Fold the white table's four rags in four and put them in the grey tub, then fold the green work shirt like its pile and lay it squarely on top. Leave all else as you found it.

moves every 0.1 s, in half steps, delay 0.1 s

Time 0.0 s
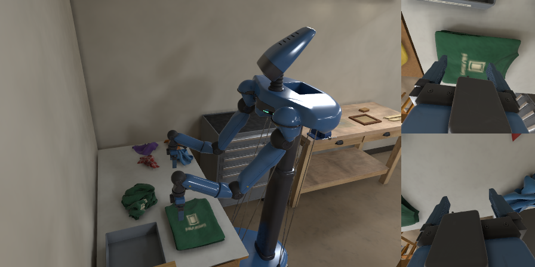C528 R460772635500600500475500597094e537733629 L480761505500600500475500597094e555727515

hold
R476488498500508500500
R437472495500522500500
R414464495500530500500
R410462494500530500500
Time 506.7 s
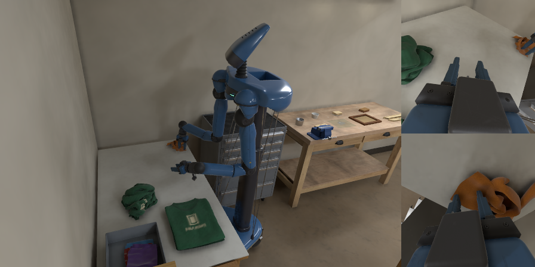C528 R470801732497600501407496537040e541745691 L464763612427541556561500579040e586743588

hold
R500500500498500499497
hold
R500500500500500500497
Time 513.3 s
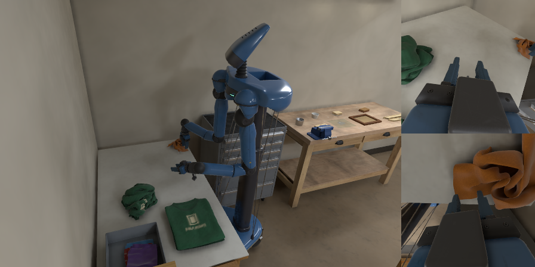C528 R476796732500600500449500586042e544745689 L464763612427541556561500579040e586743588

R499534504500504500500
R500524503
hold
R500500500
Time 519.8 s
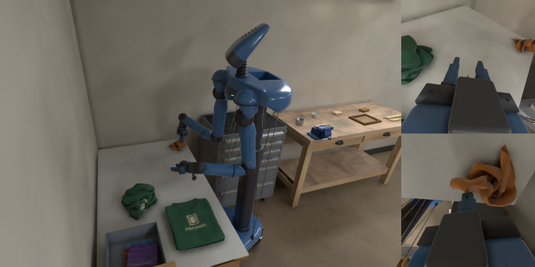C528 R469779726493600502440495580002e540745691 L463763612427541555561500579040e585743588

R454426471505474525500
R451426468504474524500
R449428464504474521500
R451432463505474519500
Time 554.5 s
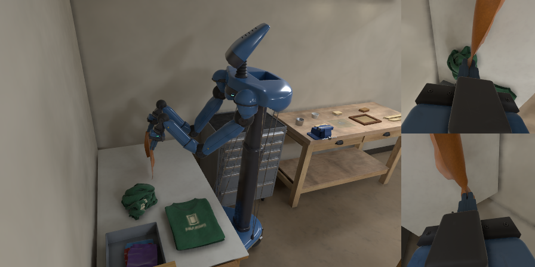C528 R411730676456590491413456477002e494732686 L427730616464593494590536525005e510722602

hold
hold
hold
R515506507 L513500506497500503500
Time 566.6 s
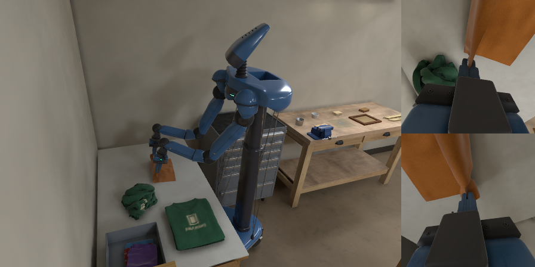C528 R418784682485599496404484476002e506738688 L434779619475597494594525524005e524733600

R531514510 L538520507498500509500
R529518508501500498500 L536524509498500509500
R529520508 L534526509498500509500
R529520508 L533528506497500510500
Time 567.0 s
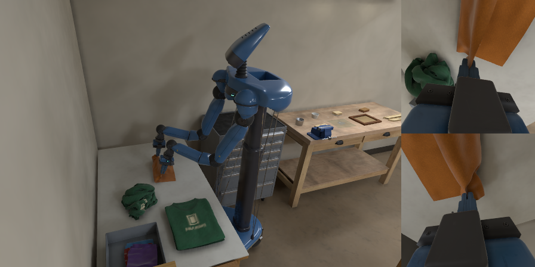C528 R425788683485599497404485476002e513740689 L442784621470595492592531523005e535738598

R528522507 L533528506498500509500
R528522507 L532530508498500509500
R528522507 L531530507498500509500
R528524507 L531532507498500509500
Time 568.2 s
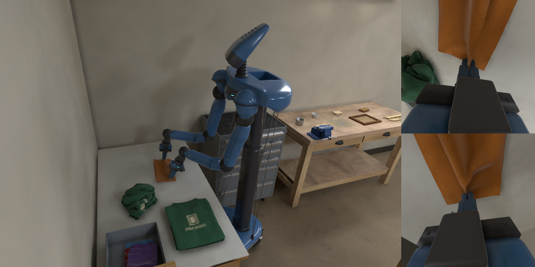C528 R436797686485599497404485476002e524743690 L455796624458590489587543522005e551743594

hold
hold
hold
hold
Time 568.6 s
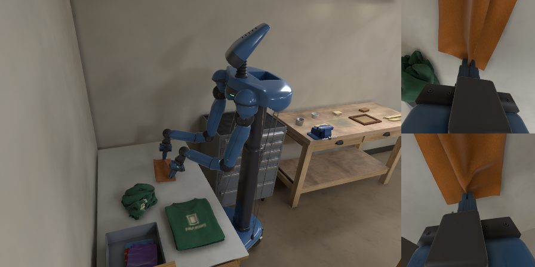C528 R436797686485599497404485476002e524743690 L455796624458590489587543522005e551743594

hold
hold
hold
hold
hold
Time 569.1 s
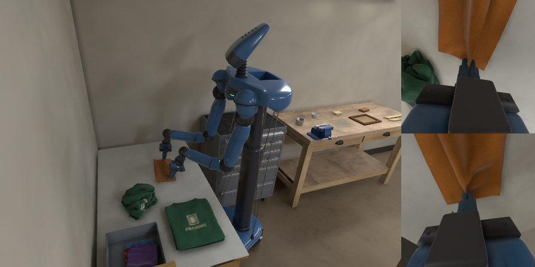C528 R436797686485599497404485476002e524743690 L455796624458590489587543522005e551743594

hold
hold
hold
hold
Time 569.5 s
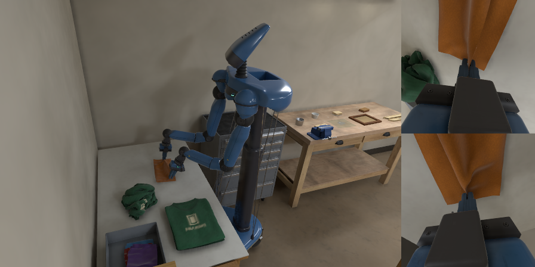C528 R436797686485599497404485476002e524743690 L455796624458590489587543522006e551743594

hold
hold
hold
hold
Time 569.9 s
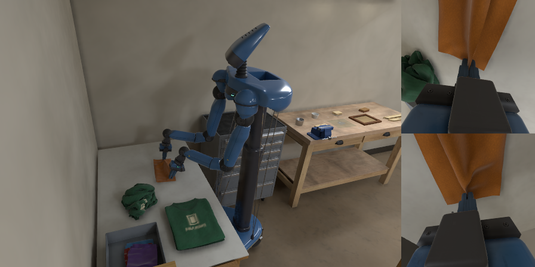C528 R436797686485599497404485476002e524743690 L455796624458590489587543522005e551743594

hold
hold
hold
hold
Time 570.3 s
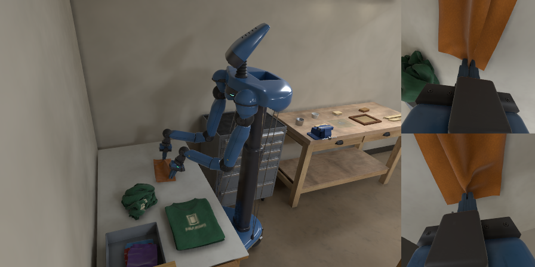C528 R436797686485599497404485476002e524743690 L455796624458590489587543522005e551743594

hold
hold
hold
hold
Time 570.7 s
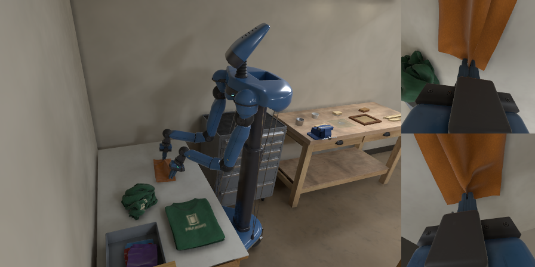C528 R436797686485599497404485476002e524743690 L455796624458590489587543522005e551743594

hold
hold
hold
hold
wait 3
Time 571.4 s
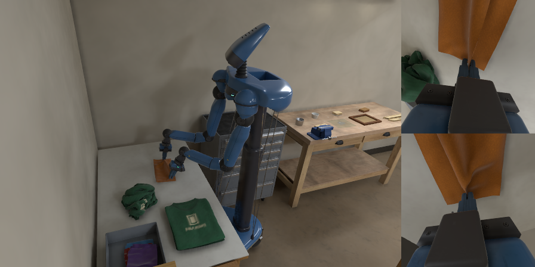C528 R436797686485599497404485476002e524743690 L455796624458590489587543522006e551743594

hold
hold
hold
hold
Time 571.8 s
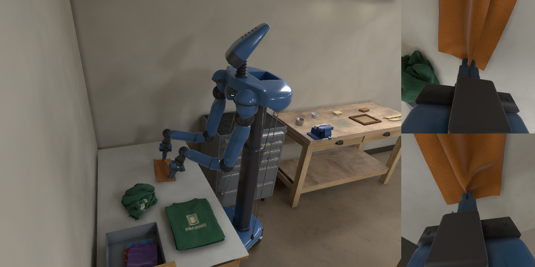C528 R436797686485599497404485476002e524743690 L455796624458590489587543522005e551743594

hold
hold
hold
hold
hold
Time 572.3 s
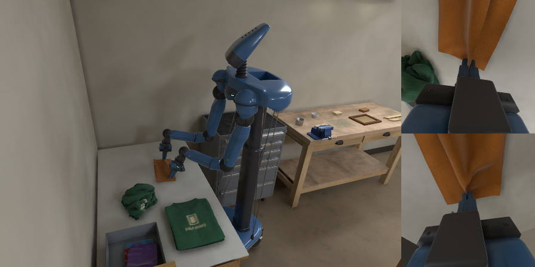C528 R436797686485599497404485476002e524743690 L455796624458590489587543522005e551743594

hold
hold
hold
hold
hold
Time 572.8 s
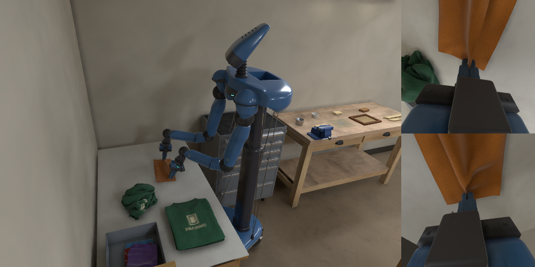C528 R436797686485599497404485476002e524743690 L455796624458590489587543522006e551743594

hold
hold
hold
hold
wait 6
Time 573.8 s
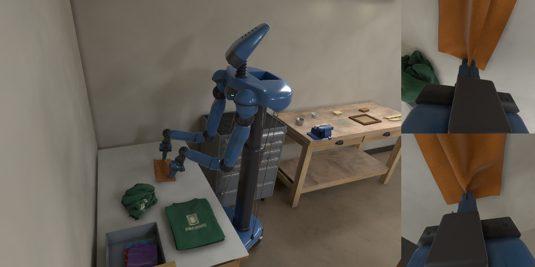C528 R436797686485599497404485476002e524743690 L455796624458590489587543522005e551743594

hold
hold
R502506501502500491500 L503502500500500503500
R502514501503500484500 L506504499498500506500
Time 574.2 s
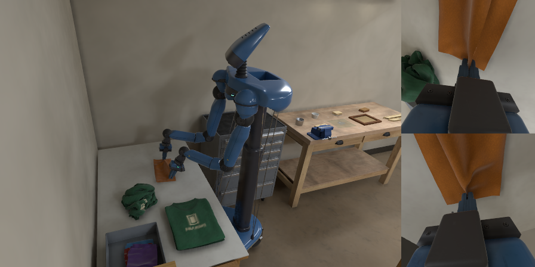C528 R436798686486599497404486476002e524743690 L455796624458590489587544522006e551743594

R500514500502500481500 L506504499498500506500
R502514501504498483500 L506504499498500506500
R502508501504498488500
R500502500501500496500
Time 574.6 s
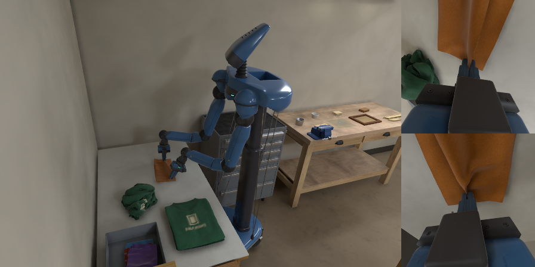C528 R436801687499600499403499475002e517742690 L456797624454588488585548521005e554743594

hold
hold
hold
R500500500500500500540 L500500500500500500526
R500500500500500500540
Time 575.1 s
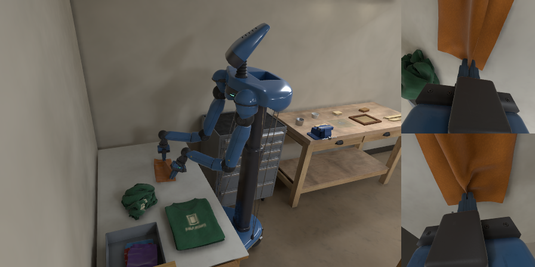C528 R436801687500600499403500475002e516741690 L456797624454588488585548521005e554744594

R502500501500500500540
R502500501500500500538
R500500500
hold
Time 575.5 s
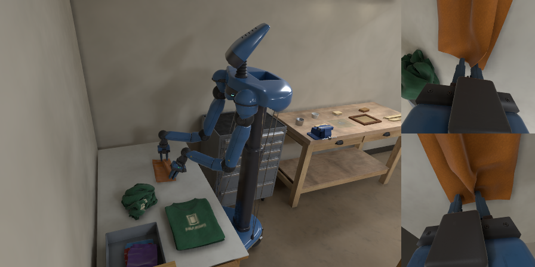C528 R436801687500600499403500475041e516741690 L456797624454588488585548521024e554744593

hold
hold
hold
hold
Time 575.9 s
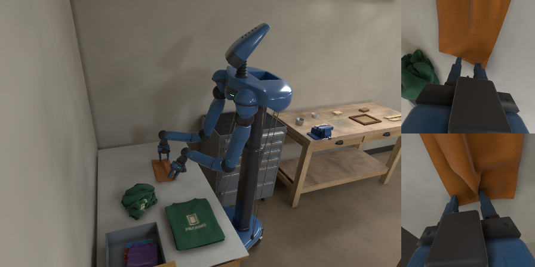C528 R436801687500600499403500475050e516741690 L456797624454588488585548521031e554744593

R504500501
R512500502
R517500504
R519500505
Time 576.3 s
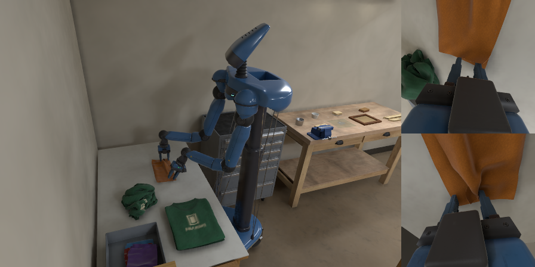C528 R437801687500600499403500475050e517742690 L456797624454588488585548521031e554744593

R519500505
R517500504
R513500503
hold
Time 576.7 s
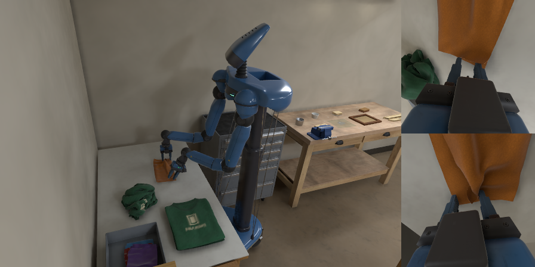C528 R441801688500600499403500475050e521743690 L456797624454588488585548521031e554744593

hold
hold
R502484501 L531494507
R503466503503502500500 L557486513503498500500
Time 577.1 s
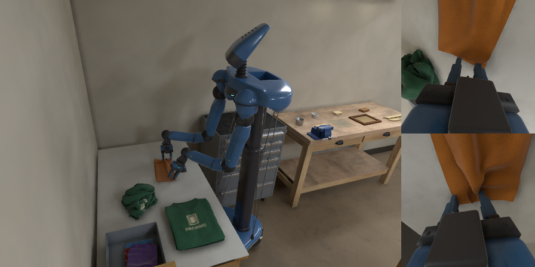C528 R442800688500600499403500475050e522743690 L457797624454588488585548521031e554744593

R502452501503512500500 L555476506507490498500
R500446497500522500500 L541466494512480494500
R495444496500528500500 L531458481516474493500
R493444497501532498500 L524456473516472493500
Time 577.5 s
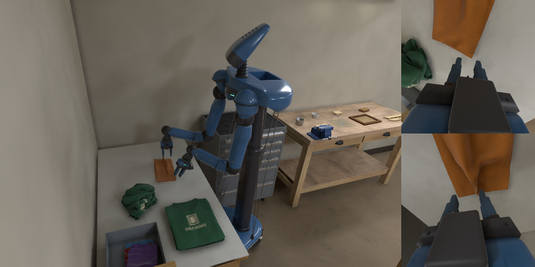C528 R442790688500600500401500487050e521743690 L468790624457590489583544533031e561745590

R491450495500532497500 L518460471515472491500
R492458494500532500500 L512464469512470492500
R495464493499532504500 L510468469511470493500
R495466491498532509500 L510470469512468494500
